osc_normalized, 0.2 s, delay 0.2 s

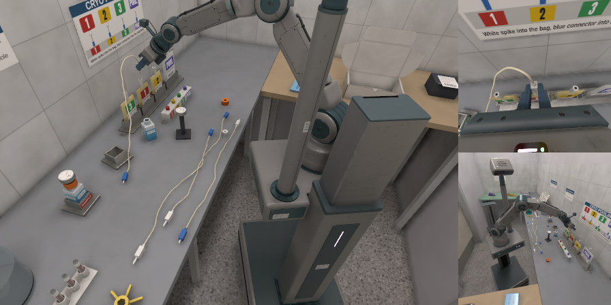R 449 623 214, 29 66 -70, 92 -40 0, 13. Base. Camera -594 397 711, 72 -9 -69, -10 -99 3

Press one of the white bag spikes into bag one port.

[0.000, 0.000, 0.000, 0.000, 0.000, 0.000, 1.00, 0.000, 0.000, 0.000]
